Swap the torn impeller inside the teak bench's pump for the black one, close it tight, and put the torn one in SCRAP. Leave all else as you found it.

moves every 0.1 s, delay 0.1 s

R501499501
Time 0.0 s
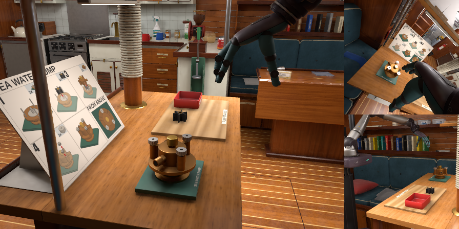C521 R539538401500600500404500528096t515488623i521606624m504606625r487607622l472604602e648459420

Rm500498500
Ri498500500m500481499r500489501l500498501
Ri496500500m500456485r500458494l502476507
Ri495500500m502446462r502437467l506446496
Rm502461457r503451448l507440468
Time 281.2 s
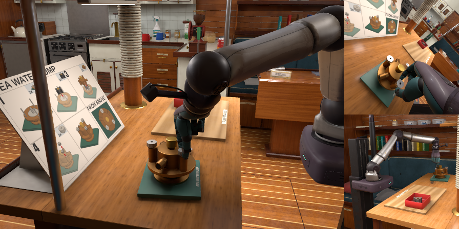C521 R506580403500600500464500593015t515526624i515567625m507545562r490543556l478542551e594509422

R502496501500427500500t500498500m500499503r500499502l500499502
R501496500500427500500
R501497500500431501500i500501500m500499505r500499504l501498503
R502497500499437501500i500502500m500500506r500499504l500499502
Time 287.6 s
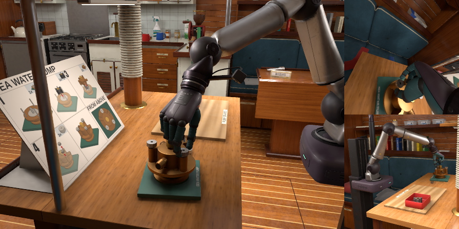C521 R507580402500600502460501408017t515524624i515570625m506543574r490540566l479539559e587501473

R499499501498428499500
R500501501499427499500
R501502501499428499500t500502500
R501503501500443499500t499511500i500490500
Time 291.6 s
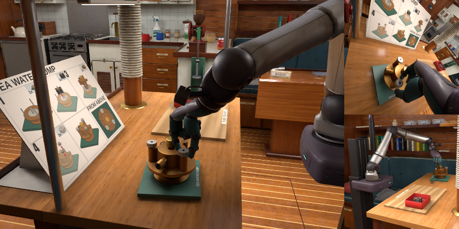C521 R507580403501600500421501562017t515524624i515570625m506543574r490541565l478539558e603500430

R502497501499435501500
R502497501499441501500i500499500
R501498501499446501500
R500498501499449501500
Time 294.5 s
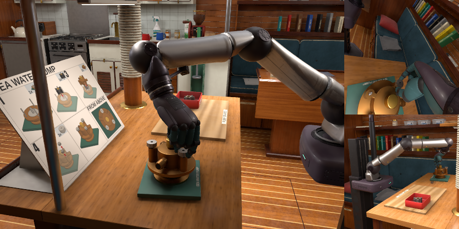C521 R506581402500600500566500425010t515529623i516563624m507544564r490542557l478541552e561526467

R502498502500526501500t504520494i503482494m500501499
R502499502500526500500t504522492i503480492r500501499
R501499501500526500500t505524491i504477490
R501499501500527500500
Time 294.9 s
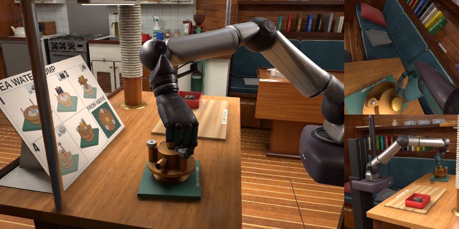C521 R506581402500600500541500409009t514530623i516563625m507545563r490543556l478542551e567519473

R502498501500527500500
R502498502499527500500i502477491
R502498502499526500500
R502498501500527501500
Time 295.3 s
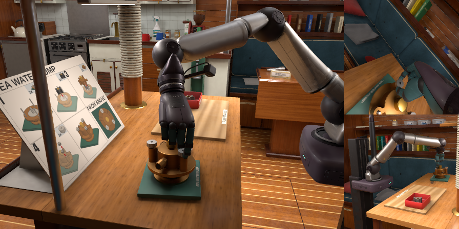C521 R506581403501600500507500400009t515530623i515563625m507545563r490543556l478542551e574512475

R502499501500527501500
R502498501500527501500
R502498501500526500500
R502498501500526500500
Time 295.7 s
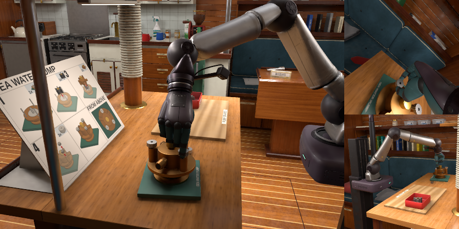C521 R506581403500600500480500402009t515530623i515563625m507545563r490543556l478542551e582505474

R502498501500527500500
R502498501500527501500
R502498501500527501500
R502498501500522501500
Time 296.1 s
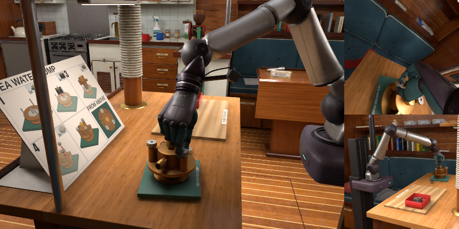C521 R506581403500600500451500413009t514530623i515563625m507545563r490543556l478542551e590499470

R502498501500516500500
R502498501500512500500
R501498501500510500500t508523491
R501499501500498500500
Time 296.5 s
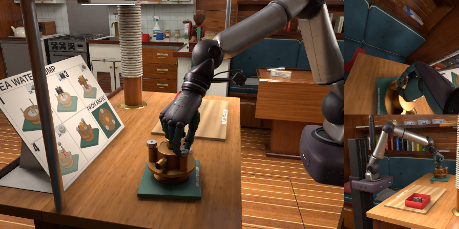C521 R506581403500600500434500425009t512530623i515564625m507545563r490543556l478542551e594497466

hold
R502499501500494500500
hold
hold
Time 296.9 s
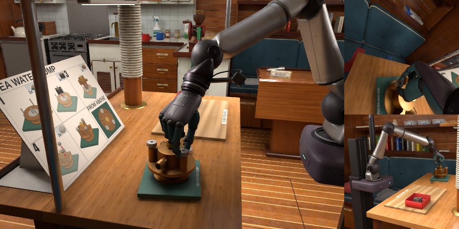C521 R506581403500600500438500422009t514530623i515564625m507545563r490543556l478542551e593498467

hold
Rt508523491
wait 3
Rt506515495i503484494
Rt501504499i500496499
Rt500499500i500501500
Rt500497500i499503500
Rt501496500i500503500
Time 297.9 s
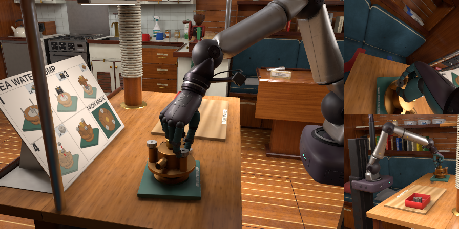C521 R506581403500600500438500422012t513528623i515566625m507545563r490543556l478542551e593497467

hold
hold
Rt501498500i500501500m500499505r500499502l500500502
Rt501498501i500501500m500499506r500498506l500499503
Ri500501500m500500506r500499504l500499503
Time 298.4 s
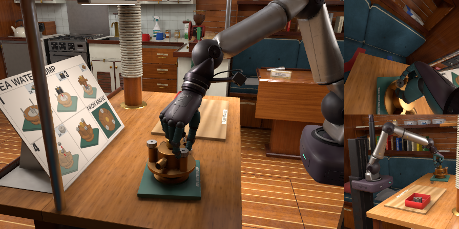C521 R506581403500600500438500422017t514525623i515569625m507544565r490542557l478542552e593497467

Rm499500506r500499507l501498505
Rm499500502
Rm500500502r500499504l501499504
Rm500500502r500500502
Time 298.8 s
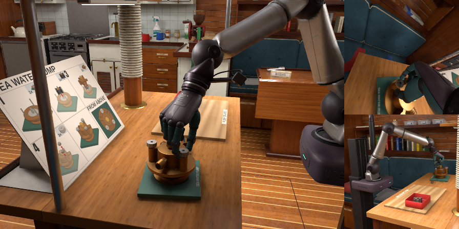C521 R506581403500600500438500422018t514524624i515570625m506544571r490540565l479539558e593498467

Rm500500503
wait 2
Rm500500501
hold
R501498500
Rt501505500i500495500
Rt500512500i500489500
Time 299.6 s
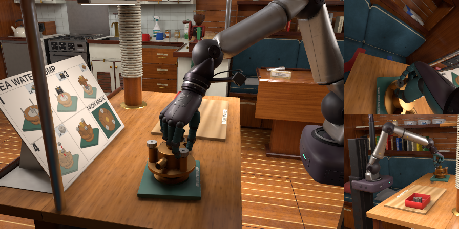C521 R506581403500600500438500422017t515525624i515569625m506544574r490540566l479539559e593497467

R502499501t500511500i500489500
Rt500504499i500496499m500500499
Rt502513495i502487495m500500497r500500497l500500498
Rt503522491i504478490
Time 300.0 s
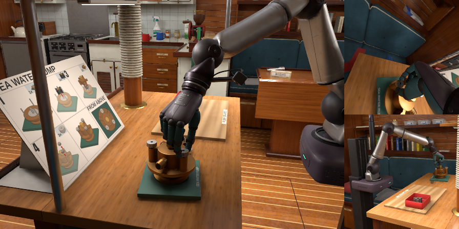C521 R507581403500600500438500422010t514529624i515565626m506544573r490540565l479539559e593497467

R501499501t503520493i504480492m500500497r500500497l501500497
Rt503516495i503484494m500500497r500500497
Rt503518494i503482493m500500497r500500497l501501498
Rt503519494m500500497r500500497l500500498
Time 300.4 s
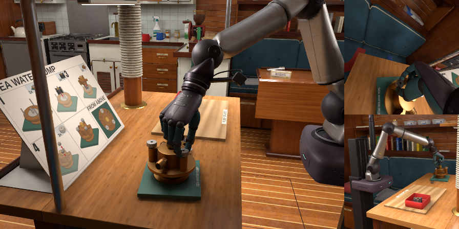C521 R506581403500600500438500422009t515530624i516564625m506544569r490540561l479540555e593497467

Ri503481493m500500497r500500497l500500498
Rt503520493m500500497l500500498
R501498501500502500500t503522492i502479492m500500497r500501497l500501498
R502498501500509500500t504523492i502477491m500500497l500501498
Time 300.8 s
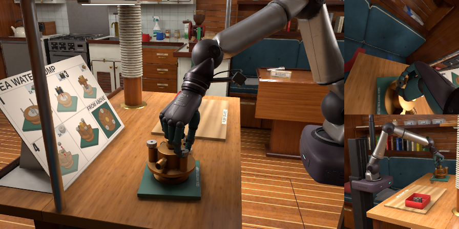C521 R506581403500600500437500422009t515530624i517564625m506544565r491540558l479540553e593497467

R502498501500517500500t504525491i503475490
R501498501500523501500t505526490i504474490m500501498r499501499l500501499
R501498501500525501500
R501498501500526501500r499502499
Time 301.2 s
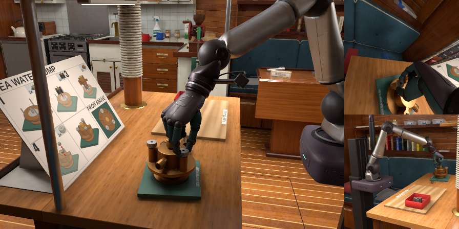C521 R507581402500600500421500438008t515531624i517563625m506545563r490542556l478541551e598495461

R500498503500526500500
R500498503500521500500
R500498504500515501500
R500498504500511501500
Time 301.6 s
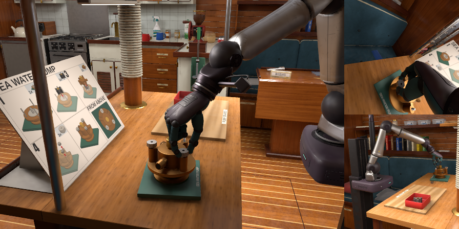C521 R507581402500600499408500460008t513531623i518563625m506545563r490543556l478541551e603494454

R501499503501510500500t507525490
R501499502501509500500
R501499502501510500500
R501499502500514500500
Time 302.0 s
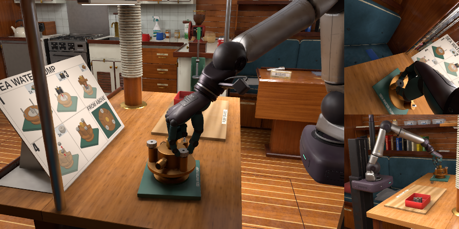C521 R507581403500600500404500470008t514531623i517563625m506545563r490543556l478541551e604493451

R501499502500519500500
R501499502500519500500t508525490
R501499502501515500500
R502499502501511500500
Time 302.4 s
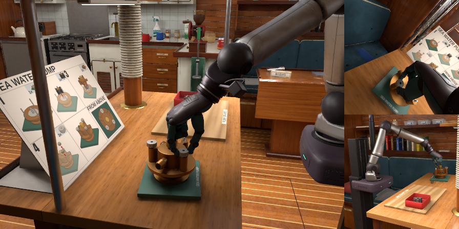C521 R506581403500600499400500490008t512531623i518563625m506545563r490543556l478541551e606494446

R502499501501509500500t510525490
R502499502500509500500
R502499502500509500500
R502499502500509500500t511525490
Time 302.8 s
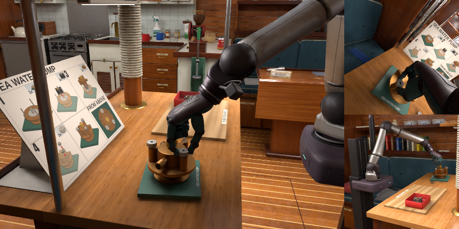C521 R506581403499600500400499500008t512531623i518563625m506545563r490543556l478541551e607494444

R501499501500499500500
hold
Rt512526490
R502499500500499500500
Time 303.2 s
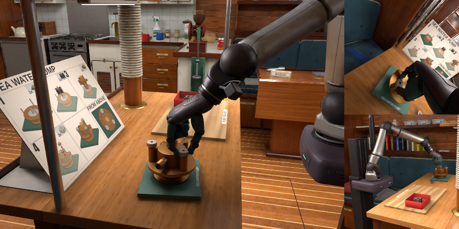C521 R506581403499600499400499499008t514531624i518563625m506545563r490543556l478541551e607494444

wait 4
Rt512526490
hold
Rt510520493i501480492
Rt504507498i500493498
Rt500499500i501501500
Rt500497500i501503500
Rt501495500i501504500
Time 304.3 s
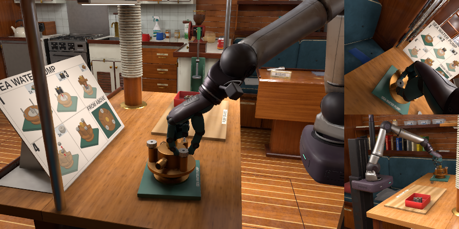C521 R507581402499600500400499499011t513529624i518565625m506545563r490543556l478541551e607494444

Rt500496500i500503500
Rt500496500m500500501
Ri498501500m500499505r500499502l501498503
R501499501t501499501m500499506r500498506l500498505
